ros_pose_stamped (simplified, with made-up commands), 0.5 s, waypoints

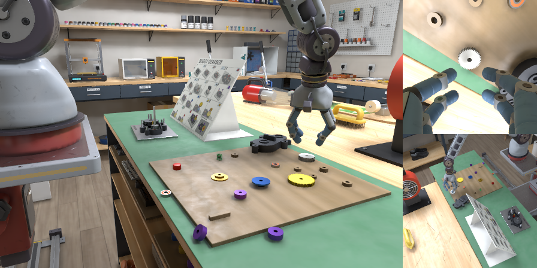R 863 7 70, 19 17 -97, -64 77 0, 35, tips 19 -26 146, 18 25 147, -18 26 146, -18 -25 146. Base. Camera 288 -566 289, 39 88 -27, 91 -41 0
pose: {position: {x: 0.8634, y: 0.0072, z: 0.0703}, orientation: {x: -0.338, y: 0.932, z: 0.046, w: 0.120}}
gripper: {position: 0.0351}
thumb: {thumb_x: 0.0185, thumb_y: -0.0257, thumb_z: 0.1463}
index: {index_x: 0.0184, index_y: 0.0254, index_z: 0.1466}
middle: {middle_x: -0.0184, middle_y: 0.0256, middle_z: 0.1464}
ring: {ring_x: -0.0184, ring_y: -0.0253, ring_z: 0.1464}
base: {forward: 0.0000, left: 0.0000, turn_left: 0.000}

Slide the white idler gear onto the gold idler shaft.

pose: {position: {x: 0.8629, y: 0.0070, z: 0.0375}, orientation: {x: -0.338, y: 0.932, z: 0.045, w: 0.120}}
gripper: {position: 0.0353}
thumb: {thumb_x: 0.0185, thumb_y: -0.0258, thumb_z: 0.1463}
index: {index_x: 0.0184, index_y: 0.0259, index_z: 0.1466}
middle: {middle_x: -0.0184, middle_y: 0.0249, middle_z: 0.1467}
ring: {ring_x: -0.0184, ring_y: -0.0256, ring_z: 0.1464}
